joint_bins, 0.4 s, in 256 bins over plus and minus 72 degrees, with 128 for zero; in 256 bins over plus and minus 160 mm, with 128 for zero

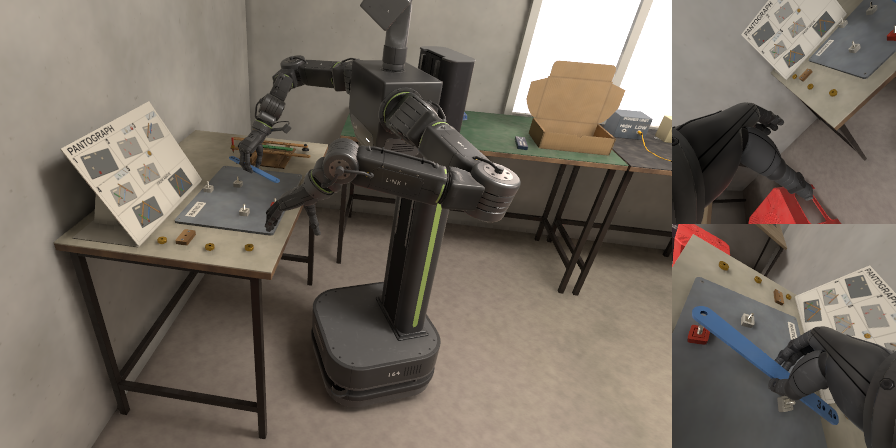R joints 78 63 -96 132 48 -54 48, 432 -151 100, -1 -1 -100, 85 53 -1, 16, tips 13 23 105, 20 52 106, 6 52 105, -9 36 48, -18 35 43. L joints 127 103 -121 124 91 -63 -8, 399 372 193, 0 0 -100, -87 50 0, 81, tips 13 10 103, 18 -89 104, 3 -90 105, -11 -90 102, -24 -88 86. Torso joints 665. Base. Camera 560 1164 699, -26 -81 -52, -96 27 6

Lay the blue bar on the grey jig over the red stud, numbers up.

121 124 126 124 119 129 133 3 128 128 128 128 128 128 128 128 128 128 128 128 128 128 128 128 128 128 128 128 128 128 255 128 128 128 128 128 128 128 128 128 128 128 128 128 128 128 128 128 128 128
